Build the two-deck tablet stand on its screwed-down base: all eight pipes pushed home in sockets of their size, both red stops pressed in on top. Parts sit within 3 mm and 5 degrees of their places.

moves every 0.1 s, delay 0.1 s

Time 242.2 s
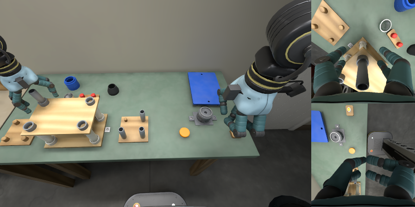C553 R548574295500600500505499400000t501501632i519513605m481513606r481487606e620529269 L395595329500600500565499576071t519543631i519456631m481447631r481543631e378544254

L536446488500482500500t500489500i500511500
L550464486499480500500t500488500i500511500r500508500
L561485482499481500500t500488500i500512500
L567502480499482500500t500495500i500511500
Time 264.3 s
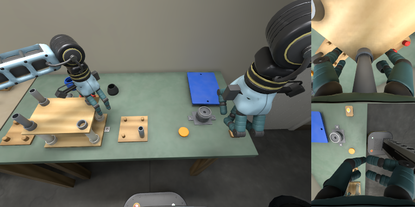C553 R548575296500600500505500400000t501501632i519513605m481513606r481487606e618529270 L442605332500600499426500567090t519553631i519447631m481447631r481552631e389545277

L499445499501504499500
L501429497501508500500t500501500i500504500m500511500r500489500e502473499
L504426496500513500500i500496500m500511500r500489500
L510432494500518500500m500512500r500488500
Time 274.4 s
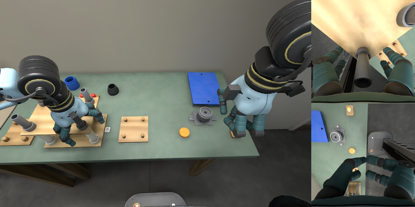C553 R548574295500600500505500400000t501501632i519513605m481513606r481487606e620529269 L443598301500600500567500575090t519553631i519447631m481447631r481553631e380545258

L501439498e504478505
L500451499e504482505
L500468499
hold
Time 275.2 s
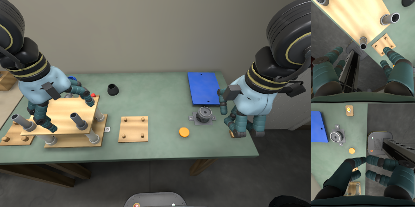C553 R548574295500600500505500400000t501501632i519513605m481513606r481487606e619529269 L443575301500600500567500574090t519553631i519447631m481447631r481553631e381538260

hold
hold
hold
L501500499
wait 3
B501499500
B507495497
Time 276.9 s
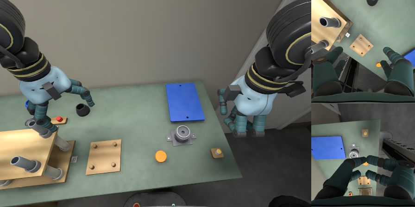C553 R548575295500600499505499400000t501501632i519513605m481513606r481487606e617529266 L443575301500600499567501574090t519553631i519447631m481447631r481553631e378537257

hold
hold
hold
hold
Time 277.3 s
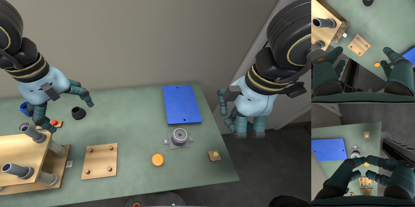C553 R548574295500600500505500400000t501501632i519513605m481513606r481487606e620529269 L443574301500600500567500574090t519553631i519447631m481447631r481553631e381538261

hold
hold
hold
hold
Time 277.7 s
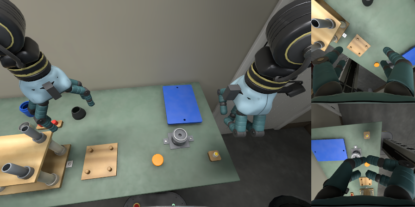C553 R548575295500600500505500400000t501501632i519513605m481513606r481487606e619529269 L443575301500600499567500574090t519553631i519447631m481447631r481553631e380537260

hold
hold
hold
Rt500499501i500500501m500500501r500499501
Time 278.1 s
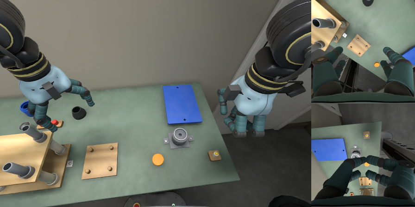C553 R548574295500600500505500400000t501501632i519513605m481513606r481487606e619529269 L443575301500600500567500574090t519553631i519447631m481447631r481553631e381538261

Rt503488504i500506510m500506510r500493510
Rt508468506i500523522m500523522r500477522
Rt512448502i500542525m500542525r500458525
Rt512449497i500543517m500544517r500457517
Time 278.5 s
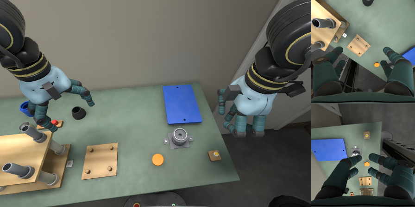C553 R548574295500600500505500400026t506482637i519524620m481524620r481476620e619529269 L443575301500600500567500574090t519553631i519447631m481447631r481553631e381537261

Rt508462493i500531507r500469507
Rt505480494i500520500m500520500r500480500
Rt504491497
Rm500505499
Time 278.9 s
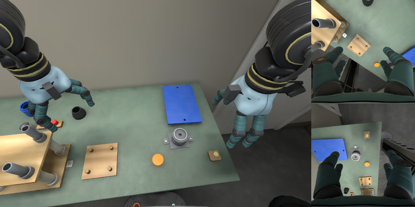C553 R548574295500600500505500400111t516436632i519563632m481563632r481437632e619529269 L443575301500600500567500574090t519553631i519447631m481447631r481553631e381537261

R500501501t502506500i500493500m500493500r500507500 L502501500500499500500t500494500i500505500m500505500r500495500
R502507510t501512500i500488500m500488500r500512500 L509505505500497500500
R504515522 L518511512500493500500i500505500m500505500r500495500
R507526537500499500500t500510499i500490499m500490499r500510499 L530518522500489500500t500494500i500505500m500505500r500495500
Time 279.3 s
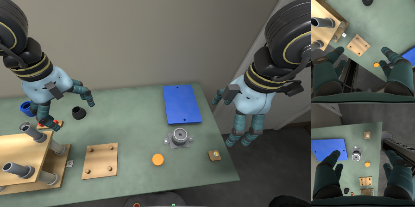C553 R548575297500600500505500400099t519443632i519558632m481558632r481442632e619529270 L444575302500600500566500575082t519548631i519450631m481451631r481549631e381538262

R509534549t500510499i500489499m500490499r500510499 L539525529500485500500i500505500m500505500r500495500
R511539557t500510500i500489500m500489500r500511500 L545529534500483500500t500499500i500502500m500501500r500499500
R511541560501499500500t500505501i500491501 L549531536501481500500t500495500i500508500m500507500r500493500
R511542561t500519499i500470497m500470497r500530497e486509524 L550532536501481500500t500499500i500502500m500502500r500499500
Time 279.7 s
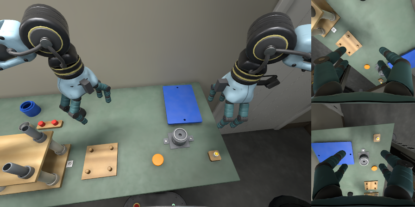C553 R551585311500600499506499400075t519454631i519546631m481546631r481454631e617532273 L455583311500600499553501585074t519544631i519454631m481454631r481545631e388538273

R511542560502499500500t500507500i500488500m500489500r500511500e484509525 L550532536502481500500t500494500i500507500m500508500r500493500
R511542561502499500500t500522496i500470493m500469493r500531493e481509527 L550532536502481499500t500501500i500499500m500499500r500501500
R511542561502498500500t500492500i500513500m500513500r500487500e478509528 L550532536502480499500i500499500m500499500r500501500
R511542561t500490500i500516501 L550532536501480499500t500503500r500502500
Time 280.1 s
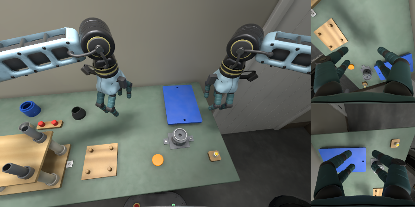C553 R554598330500600498507498400036t519471630i519523629m481523629r481477629e613535281 L470593323499600499535501594066t519541631i519459631m481459631r481541631e401540286

R511540559 L550532536501480499500
R509535551 L550531537501481499500
R507527540502499500500r500496500 L550532536501481500500
R504517525 L549531536502481500500
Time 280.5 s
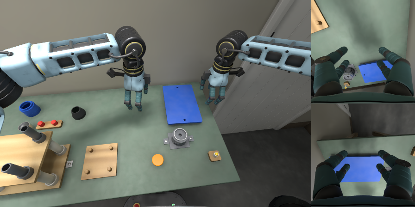C553 R557610348500600498508498400068t519457631i519542631m481542631r481458631e605538289 L486602334500600498515502599070t519543631i519457631m481457631r481543631e417544295

L547530534502481500500
L540525529502484499500
L531519522502487499500
L518512513
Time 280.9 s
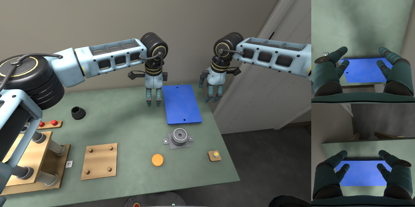C553 R557614352500600500509500400070t519457631i519543631m481543631r481457631e601540292 L499611345499600499496501600070t519543631i519457631m481457631r481543631e436549300

L509506507
hold
hold
hold
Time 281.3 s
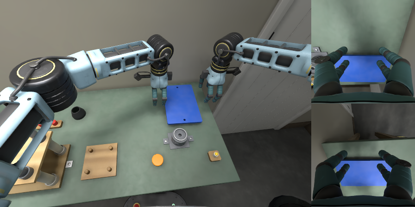C553 R557614353500600500509500400070t519457631i519543631m481543631r481457631e601540292 L503614348500600500491500600070t519543631i519457631m481457631r481543631e443550300

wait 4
L498499499
hold
hold
L498499498
hold
hold
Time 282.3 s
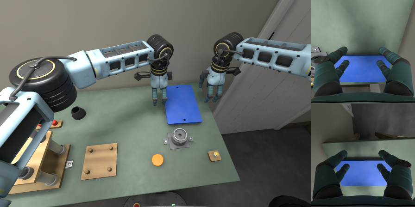C553 R557614353500600500509500400070t519457631i519543631m481543631r481457631e601540292 L503613348500600500491500600070t519543631i519457631m481457631r481543631e443550300

hold
R499510498 L497510498
R498521497500501499500 L496521498
R498532497 L496532498
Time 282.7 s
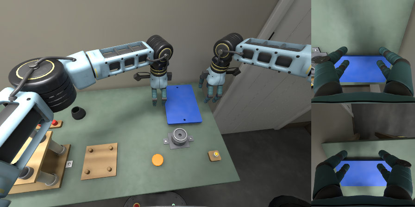C553 R557615353500600500509500400070t519457631i519543631m481543631r481457631e601540292 L503615348500600500491500600070t519543631i519457631m481457631r481543631e443551300

R497536498 L498536498
R496531498 L501532498
R494524498 L504524498
R492514498 L507515499
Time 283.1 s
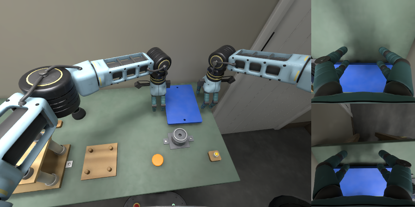C553 R557625352501600499508499400070t519457631i519543631m481543631r481457631e600545294 L502625347500600500491500600070t519543631i519457631m481457631r481543631e443555300

R490507498 L508507499
R492502498 L506502499
R495498498 L503499499
R496490499 L501490499500500500500
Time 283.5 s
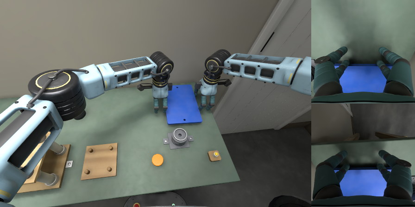C553 R555628352501600500508500400070t519457631i519543631m481543631r481457631e598546295 L504628348500600500491500600070t519543631i519457631m481457631r481543631e446557299

R497479499 L501479499
R497464499 L501464498
R497453498 L501454498
R497449497m500500501 L501450496
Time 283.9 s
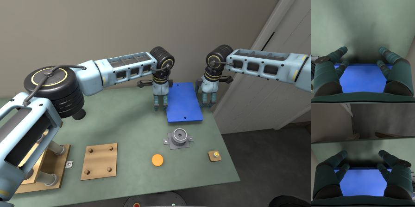C553 R554622352501600500508500400070t519457631i519543631m481543631r481457631e599544294 L504622348499600500491500600070t519543631i519457631m481457631r481543631e446555299

R497450495e504480495 L501450495
R497450490e506480493 L501450490
R497449484e508478490 L501448484
R497447479 L501446478
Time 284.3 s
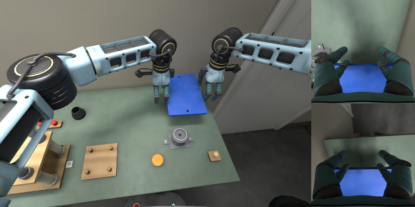C553 R554609351501600500508500400070t519457631i519543631m481543632r481457631e601539292 L504609347500600500491500600070t519543631i519457631m481457631r481543631e444548300

R497445475 L501445475
R496445473m500500499 L500445473
R496445473r500499500 L500446473
R496447473 L500447473
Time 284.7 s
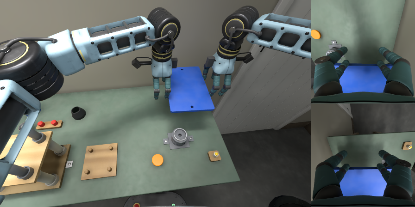C553 R554591344501600500508500400070t519457631i519543631m481543631r481457631e605533288 L504591340500600500491500600070t519543631i519457631m481457631r481543631e439541300

R497449474 L501449473r500501500e494473495
R497455476 L501455476e498477496
R497463480 L501463480e499481496
R497476486m500501500 L501476486
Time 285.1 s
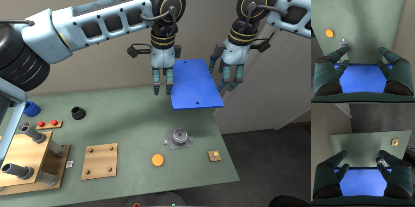C553 R554577337501600500508500400070t519457631i519543631m481543631r481457631e608528283 L505577332500600500491500600070t519543631i519457631m481457631r481543631e437533299

R497486492 L501486492
hold
hold
hold
